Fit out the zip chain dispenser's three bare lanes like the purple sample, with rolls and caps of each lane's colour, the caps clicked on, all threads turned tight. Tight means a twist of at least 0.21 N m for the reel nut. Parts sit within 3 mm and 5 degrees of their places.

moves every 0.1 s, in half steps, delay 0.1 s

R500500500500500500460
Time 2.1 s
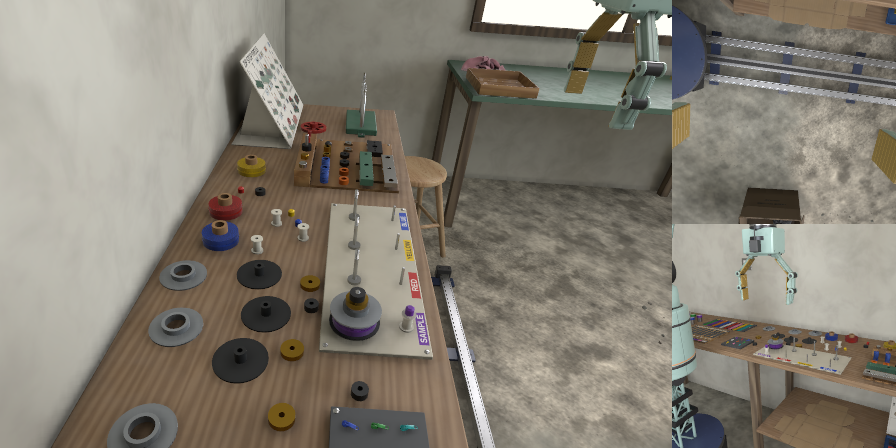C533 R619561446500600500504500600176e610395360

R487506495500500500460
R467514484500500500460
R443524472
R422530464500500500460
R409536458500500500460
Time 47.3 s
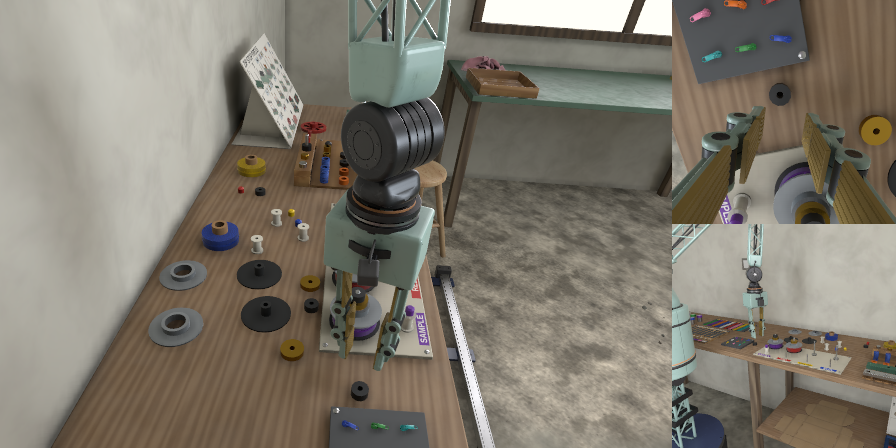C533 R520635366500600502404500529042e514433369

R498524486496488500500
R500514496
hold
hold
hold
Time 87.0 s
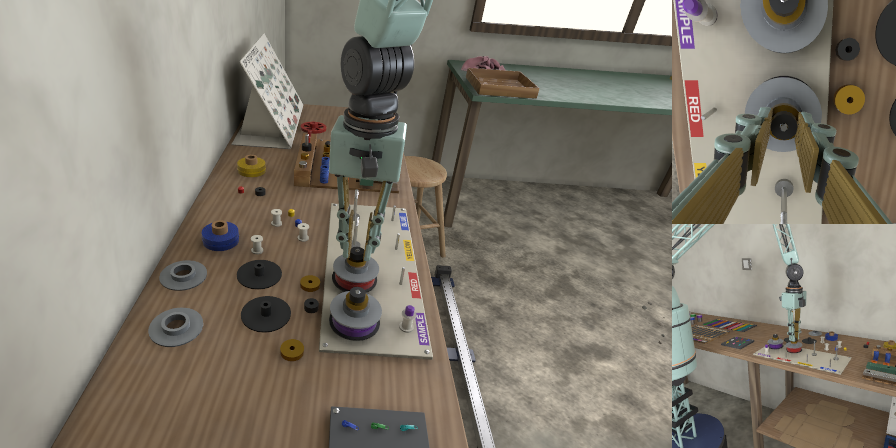C533 R519628428500600500404500527027e541434391

R500500500500582500500
R500500500500582500500
R500500500500582500500
R500500500500582500500
R500500500500584500500
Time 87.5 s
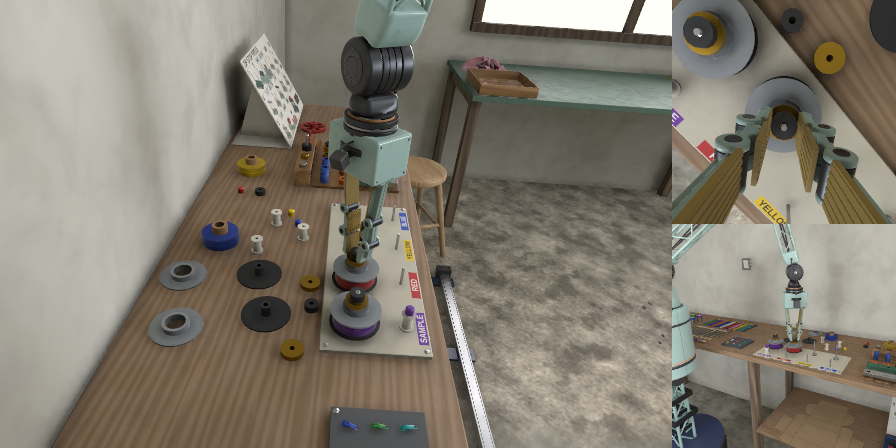C533 R519628428500600500449500586027e541434391

R500500500500584500500
R500500500500582500500
R500500500500582500500
R500500500502582499500
R500500500502582499500
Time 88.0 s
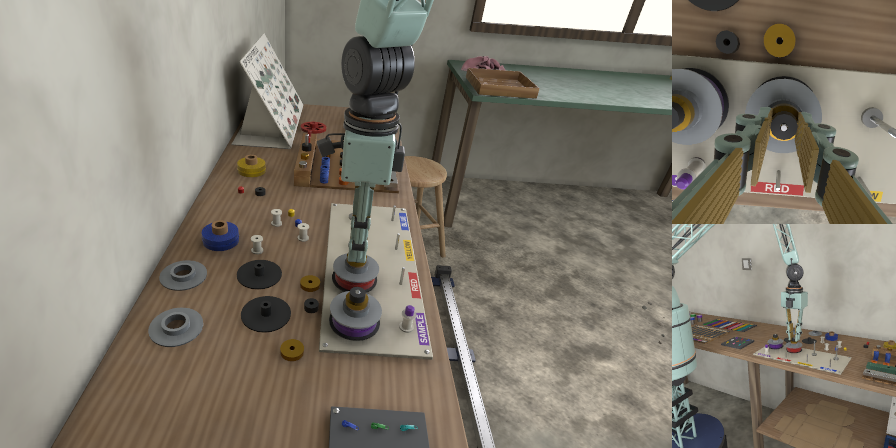C533 R520628428500600500524500597027e541434391

R500500500500582500500
R500500500501582502500
R500500500500584500500
R500500500500584500500
R498500501500582500500
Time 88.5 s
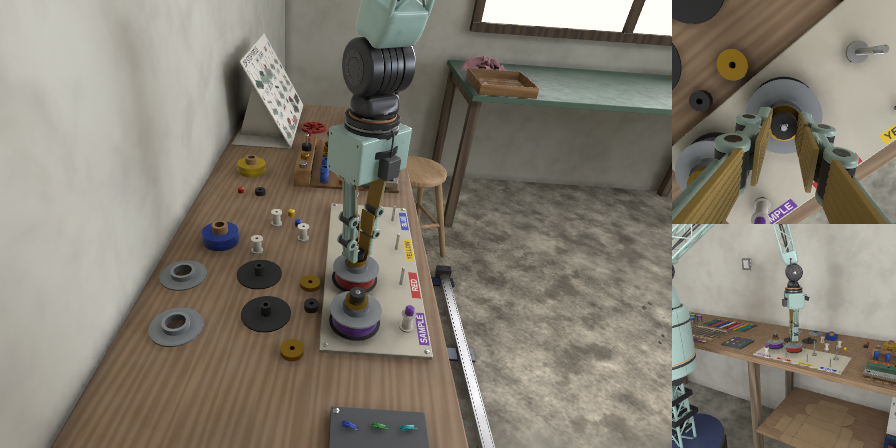C533 R519628428500600500585500553027e541434391

R500500500500582500500
R500500500500582500500
R500500500500584500500
R500500500501584502500
R500500500500582500500
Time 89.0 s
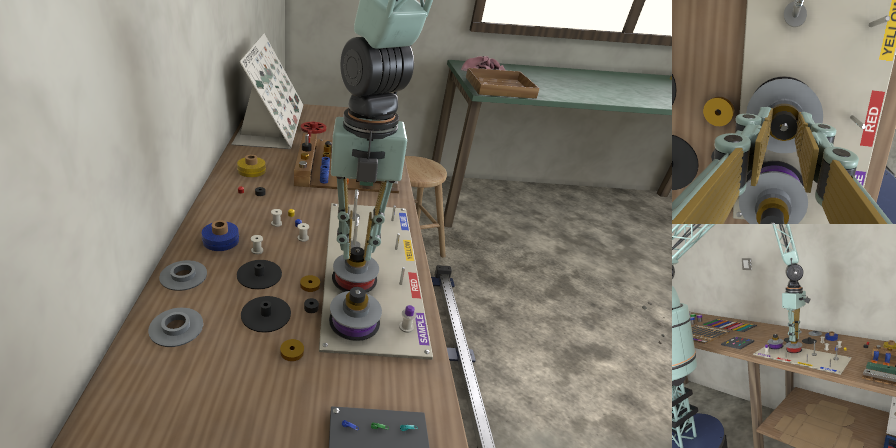C533 R519628428500600500598500479027e541434391

R500500500500582500500
R500500500500562500500
R500500500501530502500
hold
hold
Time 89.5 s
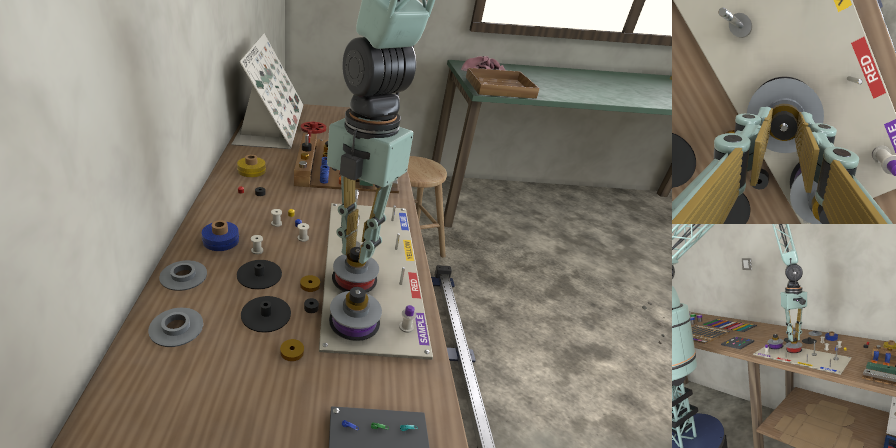C533 R519628428499600500580501440027e541434391

R500500500499530498500
R500500500499558498500
R500500500500570500500
R500500500501570502500
R500500500501570502500
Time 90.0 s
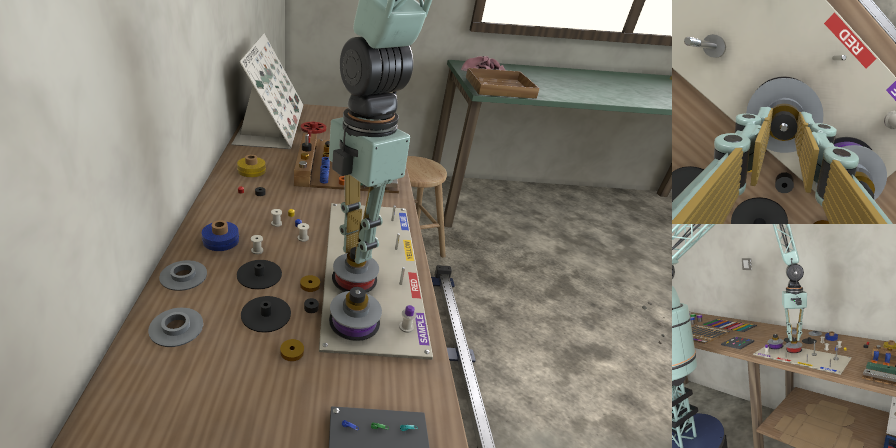C533 R520628428500600500545500411028e541434391

R500500500500568500500
R500500500499542498500
R500500500500516500500
hold
hold
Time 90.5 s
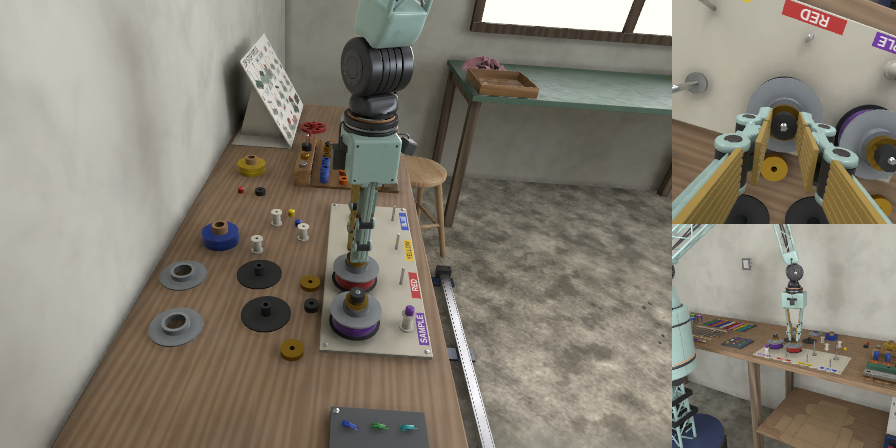C533 R519628428500600500514500401027e541434391

R500500500500500500513
hold
hold
hold
hold
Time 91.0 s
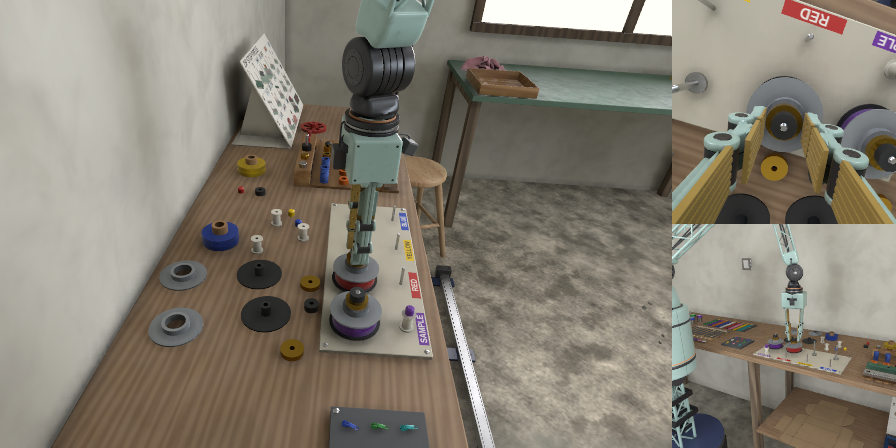C533 R519628428500600500514500401040e541434391

hold
R500488500500496500500
R498478501500490500500
R494472502500474500500
R487476505500456500500
R471482514500442500500
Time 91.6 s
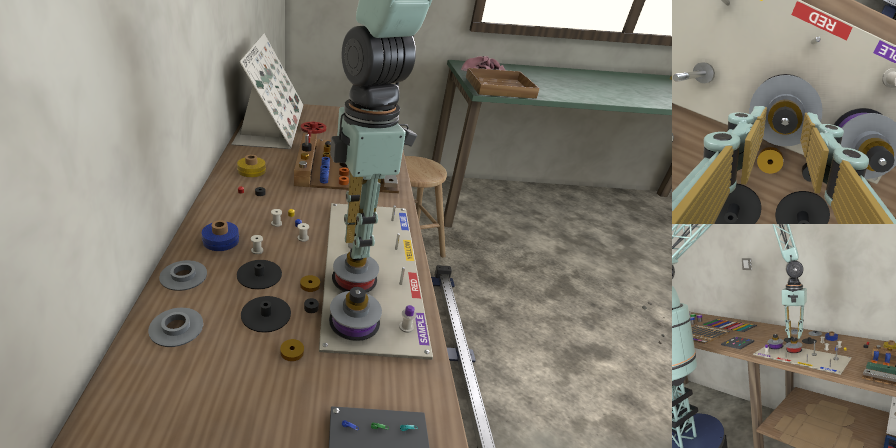C533 R518623429500600500532500405040e542430388

R453490522500436500500
R438496528500432500500
R433498531500430500500
R429502532500428500500
R427508533501426502500
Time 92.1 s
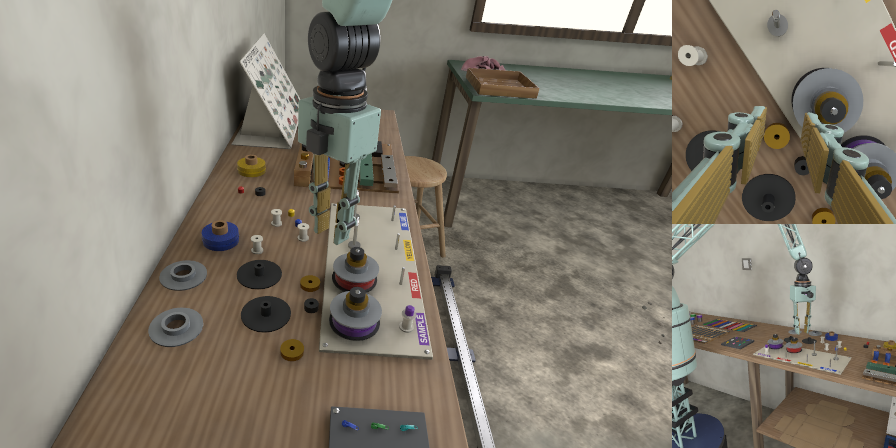C533 R502622436501600499582499443040e534435388

R429510532501424502500
R429508532502424504500
R429512532502424504500
R430516534503424503500
R431520531503426503500
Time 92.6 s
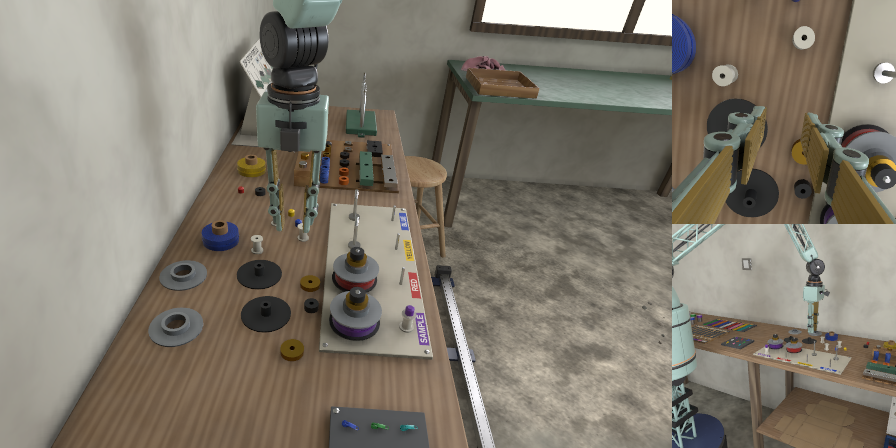C533 R484625445501600499599499510040e524445390

R433522531502430504500
R442524527502434504500
R449526524502438504500
R462528518502444504500
R473526514503452503500
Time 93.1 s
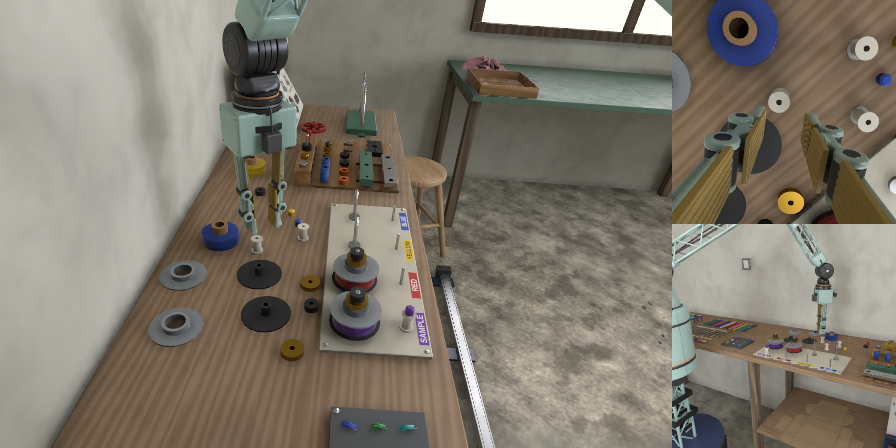C533 R469631452501600499576500565040e516456393

R485520506503472503500
R494514500
R500510500501500502500
R500504500
hold
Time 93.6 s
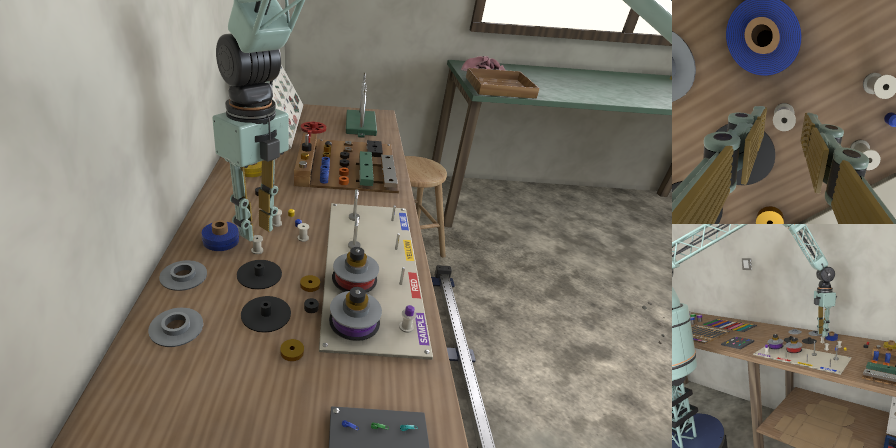C533 R467635453500600500567500574040e514459394

hold
R500522500
R500542500
R500550500
R500540500
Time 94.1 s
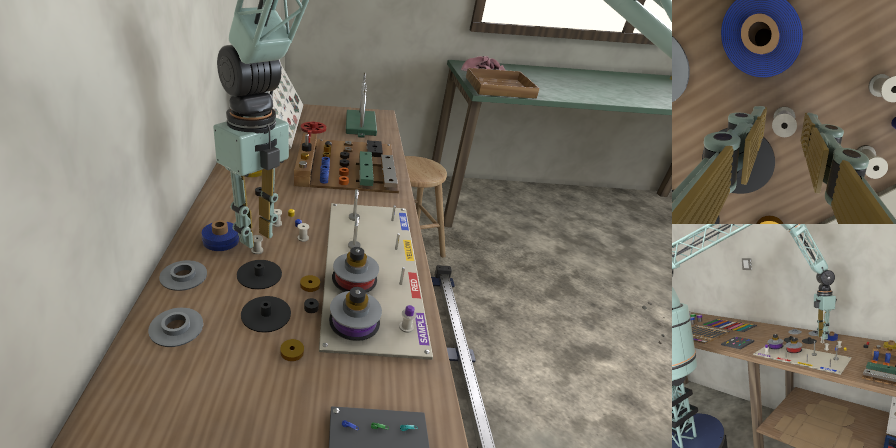C533 R467641453500600499567500574040e513464396

R500530500
R498522501
R500510500
hold
hold
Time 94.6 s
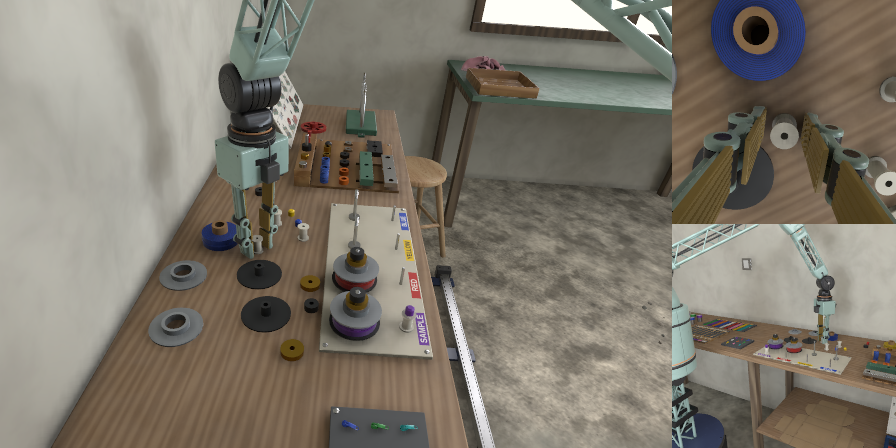C533 R467646453500600500567500574040e511468397

R500498500500500500476
hold
R500500500
hold
hold
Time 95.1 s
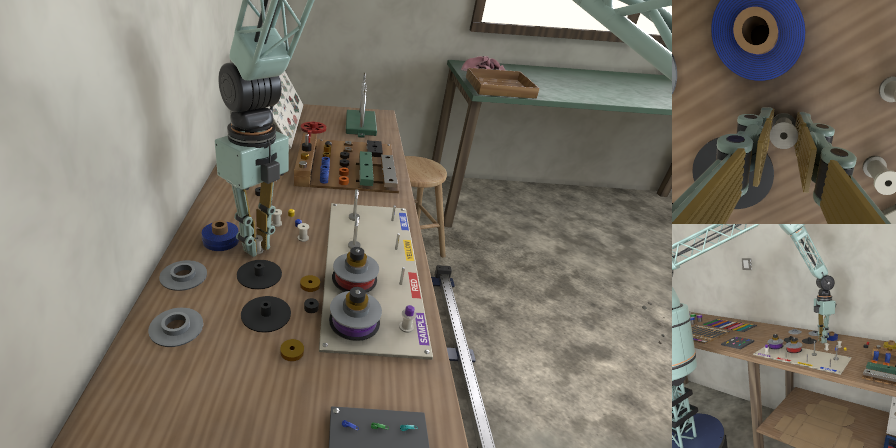C533 R467646453500600500567500574024e511468397

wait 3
R506480498
R516456496
R537436489500496500500
R558432482500492500500
R576438474497486499500
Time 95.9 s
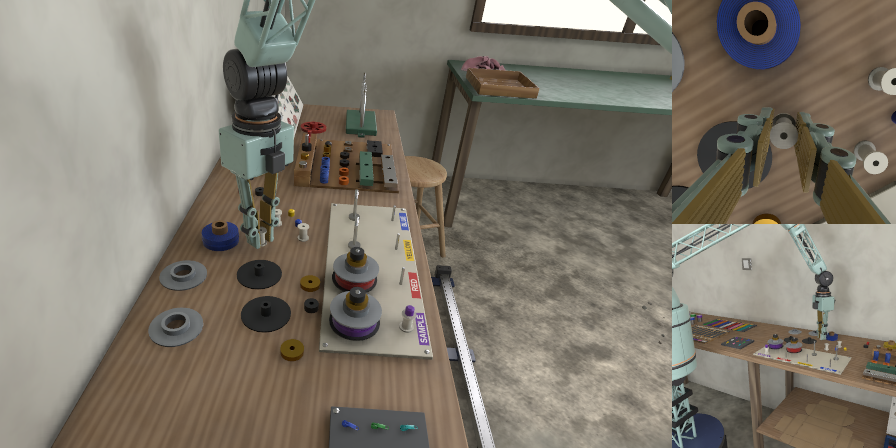C533 R472637451499600501566500575024e518455394

R588448471497480497500
R593462469497476497500
R598470469497474497500
R598474469498472496500
R600480469498472494500
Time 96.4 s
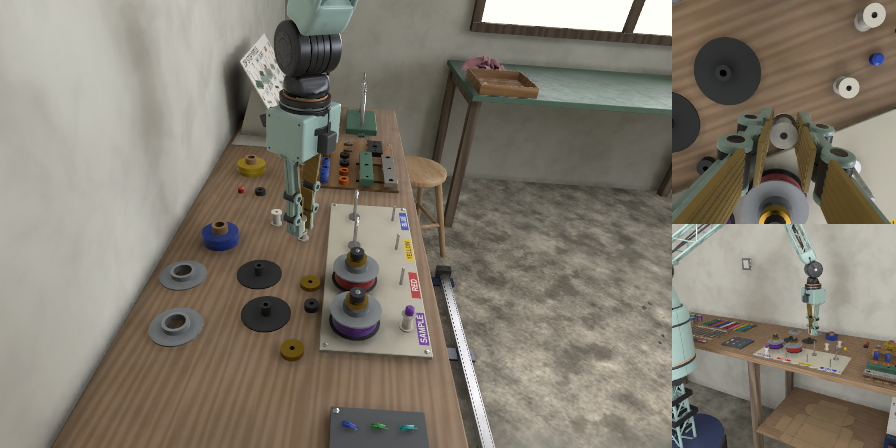C533 R496625443498600501549500587024e533438390

R599486467498472494500
R601492466497472497500
R602498468497472497500
R602504468498472496500
R597512468498474496500
